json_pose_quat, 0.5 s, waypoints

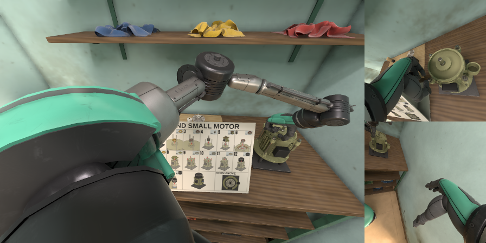R 259 -376 481, 0 0 -100, 99 14 0, 96, tips 15 -12 123, 21 106 124, 4 106 125, -13 107 122, -28 104 102. L 575 183 199, 3 -2 -100, -28 -96 1, 5, tips 18 -32 106, 18 -62 108, 6 -43 74, -10 -40 66, -22 -39 59. Base. Head 57 39. Camera 50 72 587, 42 65 -63, 84 -55 -1
{"right": {"position": [0.259, -0.376, 0.481], "rotation": [0.001, 0.657, 0.754, 0.002], "gripper": 0.096, "thumb": [0.015, -0.012, 0.123], "index": [0.021, 0.106, 0.124], "middle": [0.004, 0.106, 0.125], "ring": [-0.013, 0.107, 0.122], "little": [-0.028, 0.104, 0.102]}, "left": {"position": [0.575, 0.183, 0.199], "rotation": [0.009, 0.990, -0.143, 0.016], "gripper": 0.005, "thumb": [0.018, -0.032, 0.106], "index": [0.018, -0.062, 0.108], "middle": [0.006, -0.043, 0.074], "ring": [-0.010, -0.040, 0.066], "little": [-0.022, -0.039, 0.059]}, "base": [0.000, 0.000, 0.000], "head": [0.993, 0.681]}

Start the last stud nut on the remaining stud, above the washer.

{"left": {"position": [0.563, 0.230, 0.255], "rotation": [0.006, 0.995, -0.102, 0.011], "thumb": [0.018, -0.033, 0.106], "index": [0.018, -0.060, 0.107], "ring": [-0.010, -0.041, 0.065], "little": [-0.021, -0.039, 0.059]}, "head": [0.992, 0.681]}
